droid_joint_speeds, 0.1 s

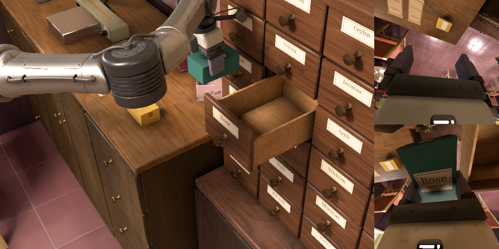R joints 109 64 -109 98 -86 82 -137, 533 -409 386, 10 -2 -99, -17 -99 0, 69. L joints 109 8 -96 59 108 -97 51, 621 24 517, 0 0 -100, 0 -100 0, 94. Torso joints 524. Base. Camera -182 -1203 1079, 48 60 -64, 75 -66 -6

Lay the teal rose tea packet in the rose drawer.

[0.00, 0.00, 0.00, 0.00, 0.00, 0.00, 0.00, 0.29, 0.00, 0.00, 0.00, 0.00, 0.00, 0.00, 0.00, 0.00, 0.000, 0.000, 0.000, 0.00]
